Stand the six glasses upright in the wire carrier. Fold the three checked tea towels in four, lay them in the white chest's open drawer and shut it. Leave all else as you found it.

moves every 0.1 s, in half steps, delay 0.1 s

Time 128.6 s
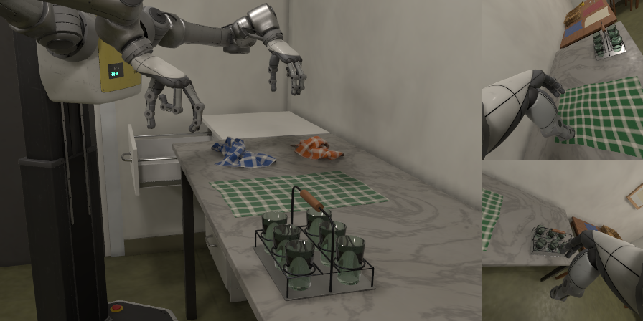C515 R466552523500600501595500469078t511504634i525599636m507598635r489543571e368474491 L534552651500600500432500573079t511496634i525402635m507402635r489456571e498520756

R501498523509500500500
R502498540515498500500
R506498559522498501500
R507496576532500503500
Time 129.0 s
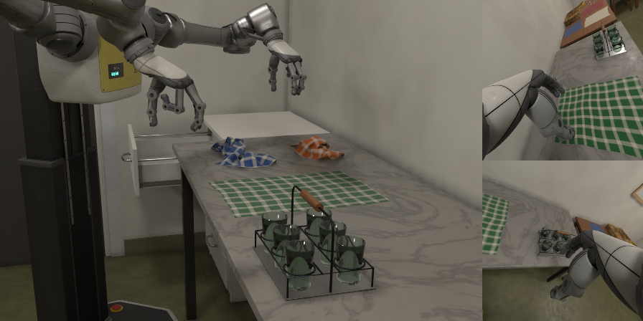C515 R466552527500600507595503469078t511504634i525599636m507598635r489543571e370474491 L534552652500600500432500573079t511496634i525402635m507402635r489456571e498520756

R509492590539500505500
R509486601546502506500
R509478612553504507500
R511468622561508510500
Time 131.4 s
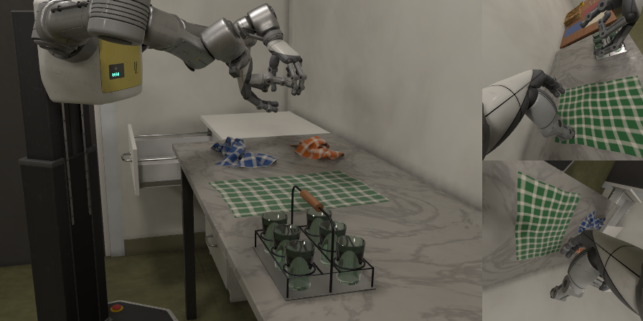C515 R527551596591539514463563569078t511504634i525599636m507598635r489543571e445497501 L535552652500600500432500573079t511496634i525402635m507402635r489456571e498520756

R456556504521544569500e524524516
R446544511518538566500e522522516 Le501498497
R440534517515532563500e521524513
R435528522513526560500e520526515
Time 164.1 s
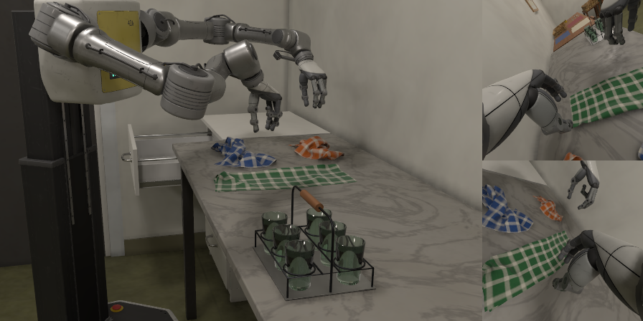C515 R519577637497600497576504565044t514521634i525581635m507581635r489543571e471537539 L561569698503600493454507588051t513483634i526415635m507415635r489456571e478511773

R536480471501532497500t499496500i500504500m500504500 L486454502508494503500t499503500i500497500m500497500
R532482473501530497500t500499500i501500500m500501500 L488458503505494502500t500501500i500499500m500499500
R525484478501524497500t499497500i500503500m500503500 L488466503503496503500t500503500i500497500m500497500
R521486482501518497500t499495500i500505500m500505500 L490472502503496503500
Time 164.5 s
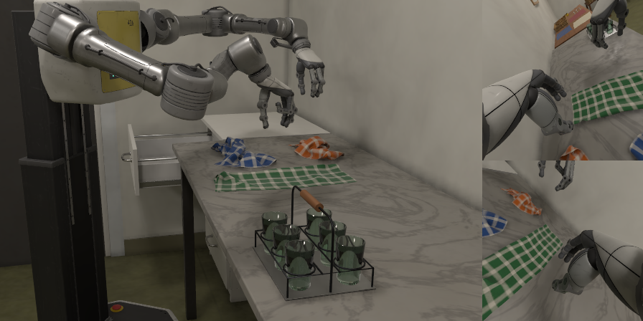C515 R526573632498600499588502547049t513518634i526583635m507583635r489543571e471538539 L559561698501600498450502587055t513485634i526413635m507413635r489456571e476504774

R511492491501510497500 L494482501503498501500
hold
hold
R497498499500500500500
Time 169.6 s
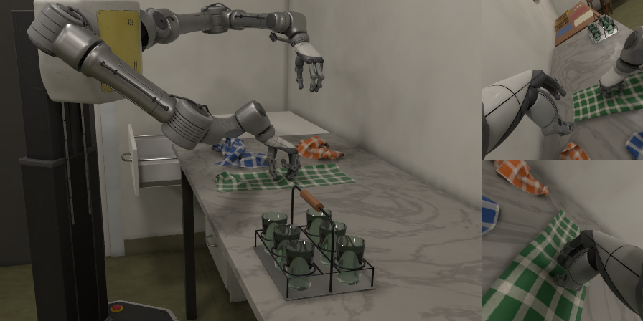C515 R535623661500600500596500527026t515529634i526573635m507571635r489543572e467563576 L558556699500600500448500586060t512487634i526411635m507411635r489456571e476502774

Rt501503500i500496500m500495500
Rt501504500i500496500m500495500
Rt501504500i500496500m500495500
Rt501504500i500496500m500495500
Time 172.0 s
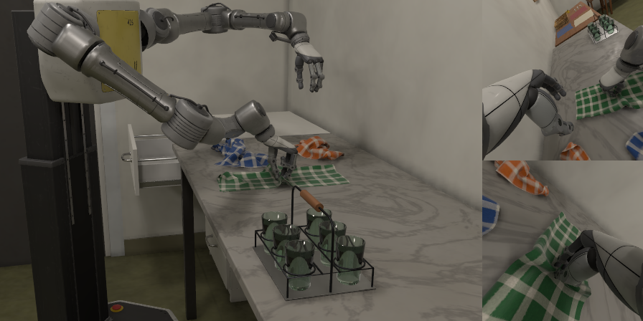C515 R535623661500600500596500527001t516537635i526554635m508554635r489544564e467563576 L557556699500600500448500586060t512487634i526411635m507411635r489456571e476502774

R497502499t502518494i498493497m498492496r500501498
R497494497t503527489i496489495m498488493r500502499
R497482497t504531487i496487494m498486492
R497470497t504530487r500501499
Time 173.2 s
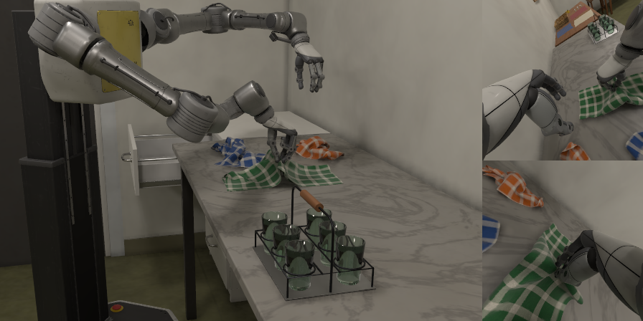C515 R534607660500600500596500527000t517539634i526554635m506554635r489546560e470558573 L558556699500600500448500586060t512487634i526411635m507411635r489456571e476502774

R497468499t503530487
R496476500t503530487
R496484500t503530487
R497490499t503530487
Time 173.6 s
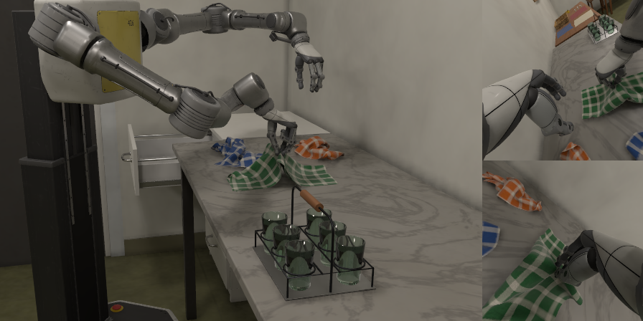C515 R534602660500600500596500527000t517539634i526554635m506554635r489546560e472555572 L558556699500600500448500586060t512487634i526411635m507411635r489456571e476502774

Rt503530487
Rt503530487
Rt503530487
Rt503530487
R497494499t503530487
R497482499t503530487
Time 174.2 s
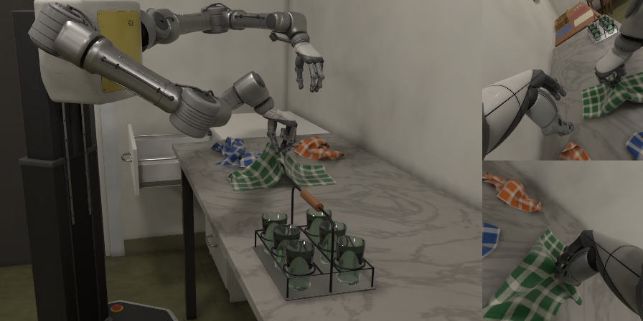C515 R534601660500600500596501527000t517539634i526554635m506554635r489546560e472555572 L558556699500600500448500586060t512487634i526411635m507411635r489456571e476502774

R497470499t503530487
R497458499t503530487
R497452497t503530487
R497450497t503530487e514472498
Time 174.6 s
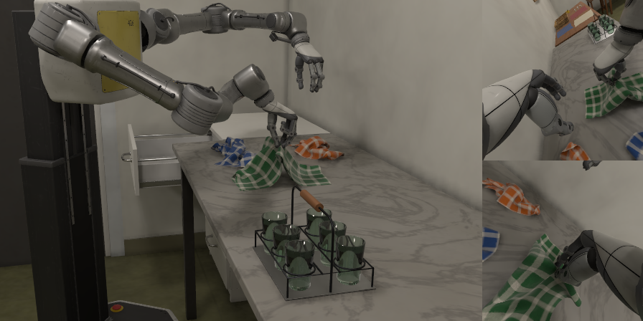C515 R534596660500600500596500527000t517539634i526554635m506554635r489546560e473553571 L558556699500600500448500586060t512487634i526411635m507411635r489456571e476502774

R497450497t503530487e514470498
R496450495t503530487
R496450491t503530487
R494452487t503530487
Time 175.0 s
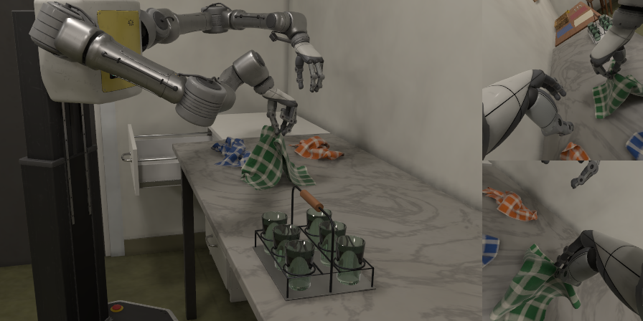C515 R533584660500600500596500527000t517539634i526554635m506554635r489546560e476547570 L558556699500600500448500586060t512487634i526411635m507411635r489456571e476502774

R493452483t503530487
R492454482t503530487
R493454479t503530487
R492456477t503530487
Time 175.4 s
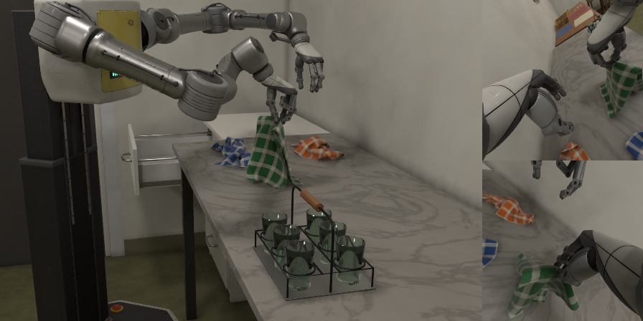C515 R533575656500600500596500527000t517539634i526554635m506554635r489546560e477544567 L558556699500600500448500586060t512487634i526411635m507411635r489456571e476502774

R491456475t503530487e506476480
R491458474t503530487
R491458475t503530487
R490462478t503530487
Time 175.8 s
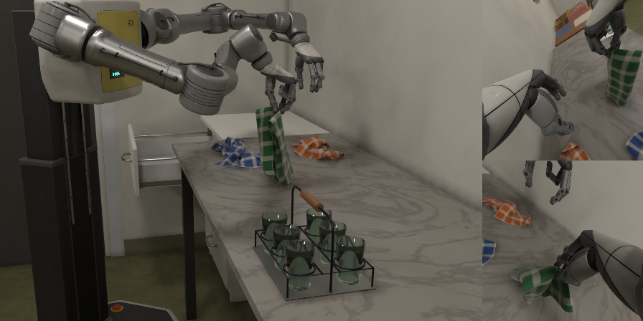C515 R531566651500600500596500527000t517539634i526554635m506554635r489546560e479539563 L558556699500600500448500586060t512487634i526411635m507411635r489456571e476502774

R492466482t503530487
R494472485t503530487
R495480489t503530487
R497490493t503530487
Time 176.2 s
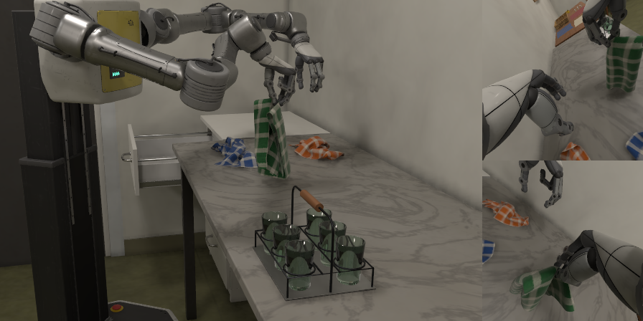C515 R530560648500600500596500527000t517539634i526554635m506554635r489546560e479536560 L558556699500600500448500586060t512487634i526411635m507411635r489456571e476502774

Rt503530487
Rt503530487
Rt503530487
Rt503530487
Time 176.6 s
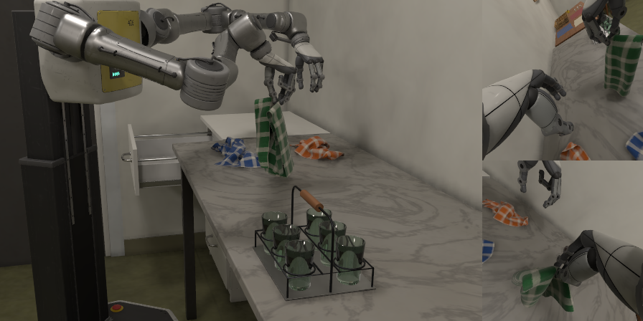C515 R530559647500600500596500527000t517539634i526554635m506554635r489546560e479536559 L558556699500600500448500586060t512487634i526411635m507411635r489456571e476502774

Rt503530487
Rt503530487
Rt503530487
Rt503530487
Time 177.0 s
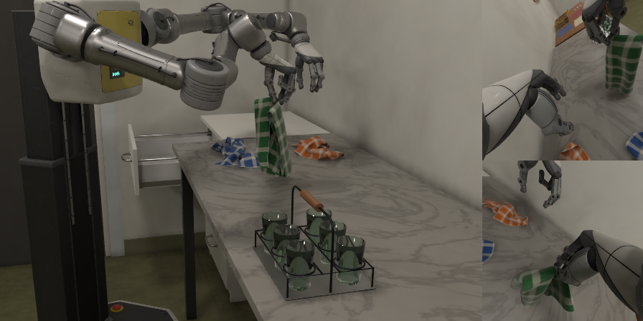C515 R530559647500600500596501527000t517539634i526554635m506554635r489546560e479536559 L558556699500600500448500586060t512487634i526411635m507411635r489456571e476502774

Rt503530487
Rt503530487
Rt503530487
Rt503530487
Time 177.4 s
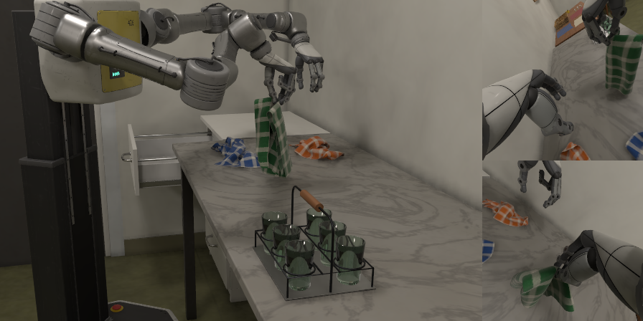C515 R530559647500600500596501527000t517539634i526554635m506554635r489546560e479536559 L558556699500600500448500586060t512487634i526411635m507411635r489456571e476502774

Rt503530487
Rt503530487
Rt503530487
Rt503530487
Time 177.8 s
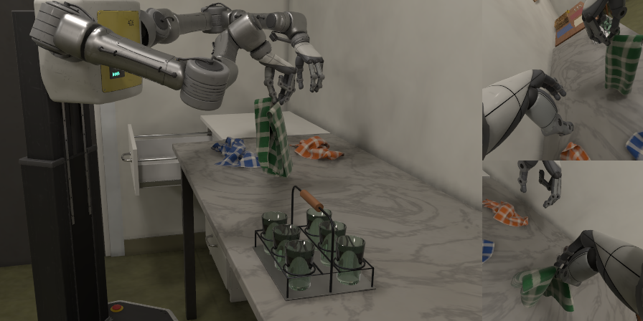C515 R530559647500600500596501527000t517539634i526554635m506554635r489546560e479536559 L558556699500600500448500586060t512487634i526411635m507411635r489456571e476502774

Rt503530487
Rt503530487
Rt503530487
Rt503530487
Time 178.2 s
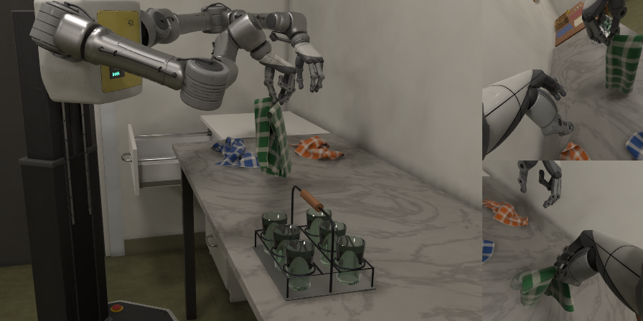C515 R530559647500600500596501527000t517539634i526554635m506554635r489546560e479536559 L558556699500600500448500586060t512487634i526411635m507411635r489456571e476502774

Rt503530487
Rt503530487
Rt503530487
Rt503530487
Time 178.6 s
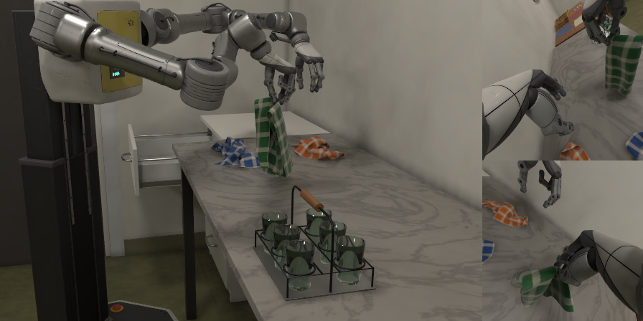C515 R530559647500600500596501527000t517539634i526554635m506554635r489546560e479536559 L558556699500600500448500586060t512487634i526411635m507411635r489456571e476502774

Rt503530487
Rt503530487
Rt503530487
Rt503530487
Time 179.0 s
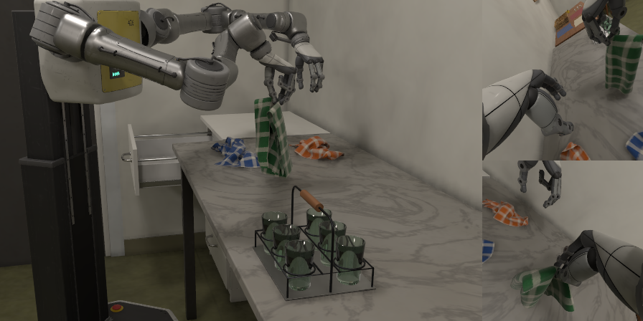C515 R530559647500600500596501527000t517539634i526554635m506554635r489546560e479536559 L558556699500600500448500586060t512487634i526411635m507411635r489456571e476502774

Rt503530487
Rt503530487
Rt503530487
Rt503530487
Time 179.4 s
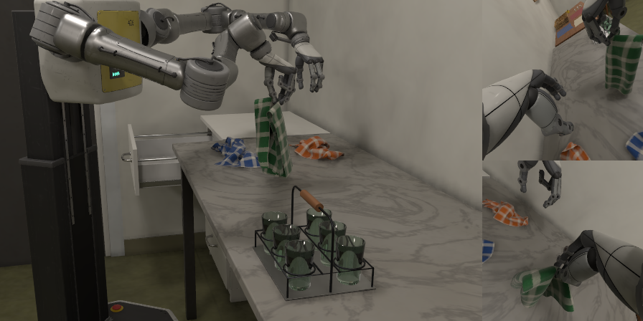C515 R530559647500600500596501527000t517539634i526554635m506554635r489546560e479536559 L558556699500600500448500586060t512487634i526411635m507411635r489456571e476502774

Rt503530487
Rt503530487
Rt503530487
Rt503530487
Rt503530487
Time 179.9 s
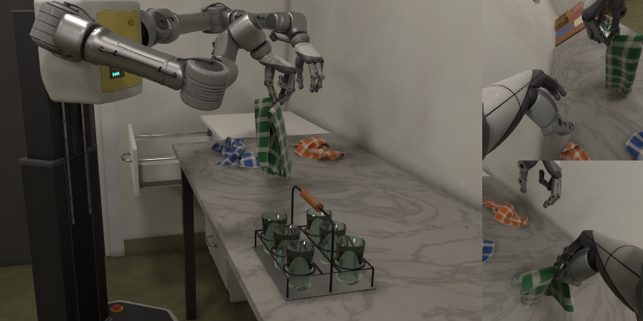C515 R530559647500600500596501527000t517539634i526554635m506554635r489546560e479536559 L558556699500600500448500586060t512487634i526411635m507411635r489456571e476502774

Rt503530487
Rt503530487
Rt503530487
R493488499500504500500t503530487e504486500
R487478501500508500500t503530487e509472500
R484468503500512500500t503530487e514456503
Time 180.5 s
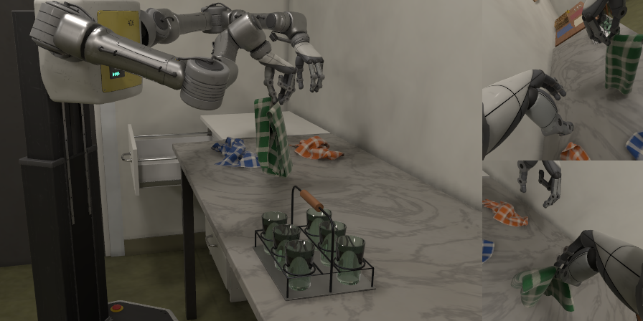C515 R530558647500600500597501526000t517539634i526554635m506554635r489546560e479535559 L558556699500600500448500586060t512487634i526411635m507411635r489456571e476502774

R480462504500514500500t503530487e516444502
R478460505500516500500t503530487e517440508
R480458504500518500500t503530487e516436511
R481460502500518500500t503530487e513432505
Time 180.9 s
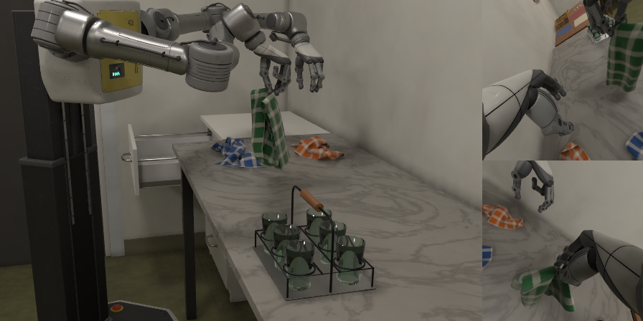C515 R527551648500600500599500516000t517539634i526554635m506554635r489546560e482524559 L558556699500600500448500586060t512487634i526411635m507411635r489456571e476502774

R481464502500514500500t503530487e511432504
R484470503498512501500t503530487e507444506
R487474501498510501500t503530487e505462511
R491484500t503530487e502476504
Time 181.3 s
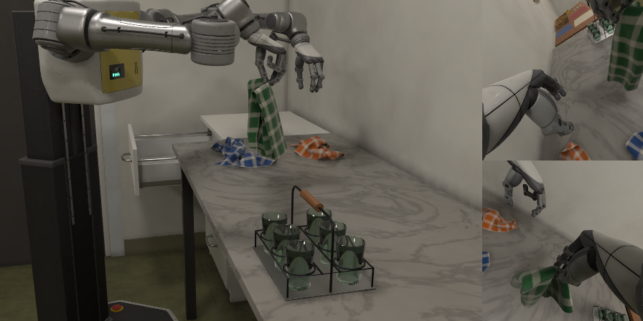C515 R524544649500600500600500505000t517539634i526554635m506554635r489546560e485511560 L558556699500600500448500586060t512487634i526411635m507411635r489456571e476502774

Rt503530487
Rt503530487
Rt503530487
Rt503530487
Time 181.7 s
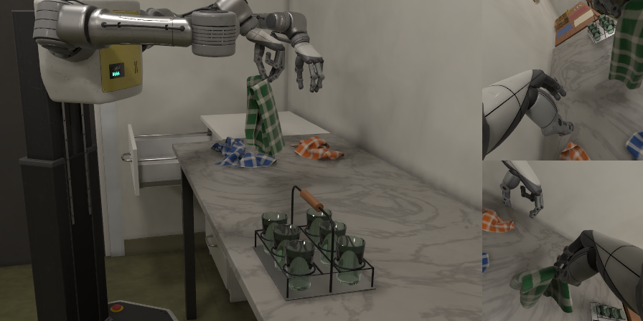C515 R523542649500600499600500502000t517539634i526554635m506554635r489546560e485507561 L558556699500600500448500586060t512487634i526411635m507411635r489456571e476502774

Rt503530487
Rt503530487
Rt503530487
Rt503530487 L497498497
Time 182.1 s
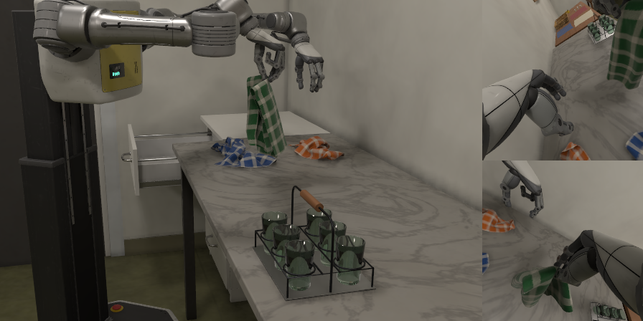C515 R523542649500600499600500502000t517539634i526554635m506554635r489546560e485507561 L558556699500600500448500586060t512487634i526411635m507411635r489456571e476502774

Rt503530487
Rt503530487
Rt503530487
Rt503530487e502500504 Le509624492
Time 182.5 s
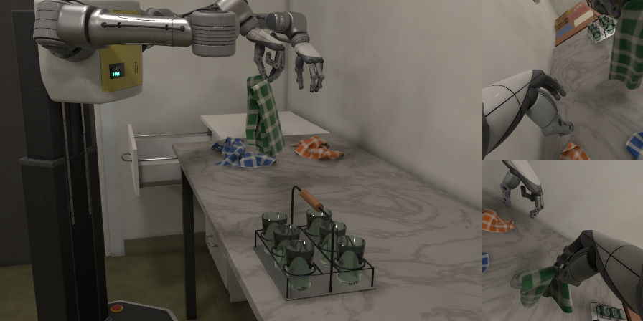C515 R523543649500600499600500502000t517539634i526554635m506554635r489546560e485507561 L558556699500600500448500586060t512487634i526411635m507411635r489456571e476502774

Rt503530487 Le513686479
Rt503530487 Le513662466
Rt503530487 L498496501e518614457
Rt503530487 Le520602450
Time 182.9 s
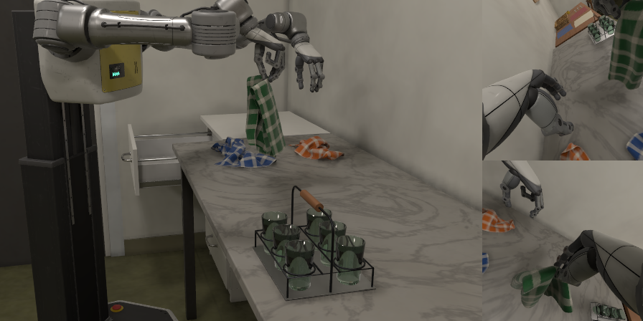C515 R523542649500600499600500502000t517539634i526554635m506554635r489546560e485507561 L558556699500600499448501586060t512487634i526411635m507411635r489456571e478528771

Rt503530487 L497496497e520592446
Rt503530487 Le516558461
Rt503530487
Rt503530487
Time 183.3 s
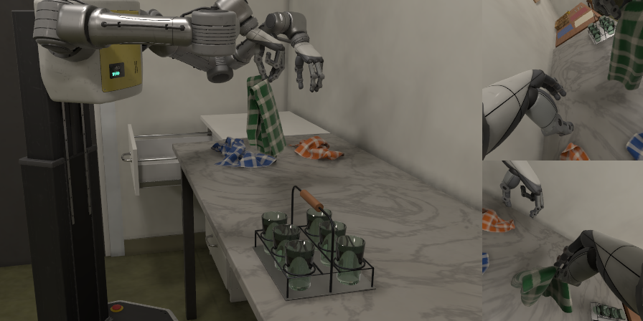C515 R523543649500600499600500502000t517539634i526554635m506554635r489546560e485507561 L557556699500600499448501586060t512487634i526411635m507411635r489456571e480546762

Rt503530487
Rt503530487
Rt503530487
Rt503530487
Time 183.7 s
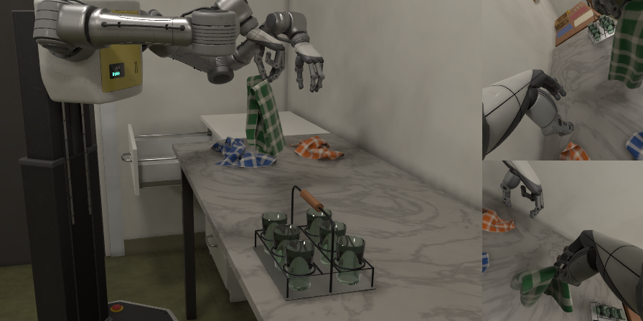C515 R523542649500600499600500502000t517539634i526554635m506554635r489546560e485507561 L558556699500600500448500586060t512487634i526411635m507411635r489456571e481546762

Rt503530487
Rt503530487
Rt503530487
Rt503530487
